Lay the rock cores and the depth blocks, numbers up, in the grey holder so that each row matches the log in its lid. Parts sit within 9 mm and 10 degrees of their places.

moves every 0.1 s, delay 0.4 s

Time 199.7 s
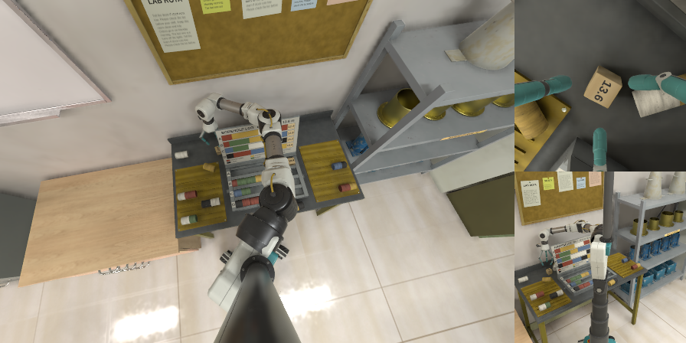C568 R434771408497600493595505531068t500459699i535520699m465520700e515677376 E443568

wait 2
R500505497500499499500
R500512496499497498500
R500522495
R500528495499498498500
R500529495
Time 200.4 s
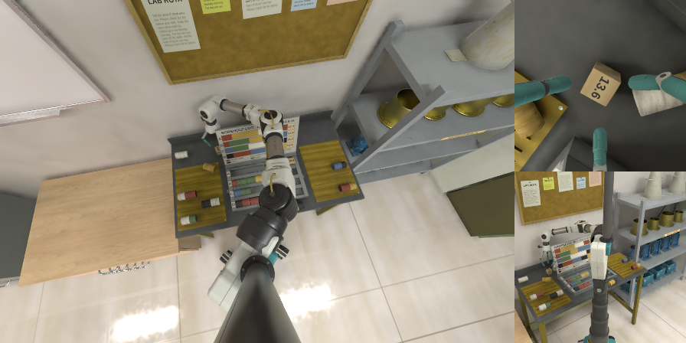C568 R436774408496600491595506531068t500459699i535520699m465520700e517678376 E443568

R500525495
R500519496
R500513497
hold
hold
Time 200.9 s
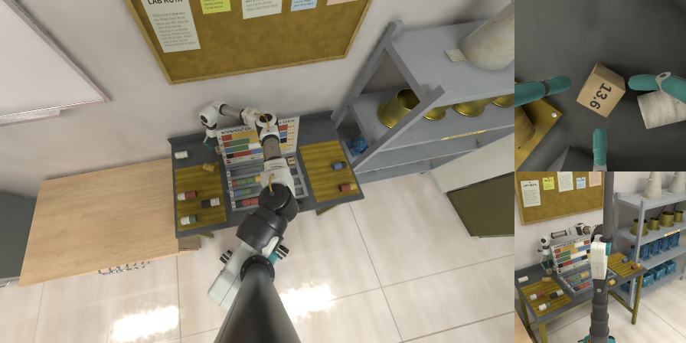C568 R436784406499599489594505533068t500459699i535520699m465520700e513682374 E443568

R501499498
hold
hold
hold
hold
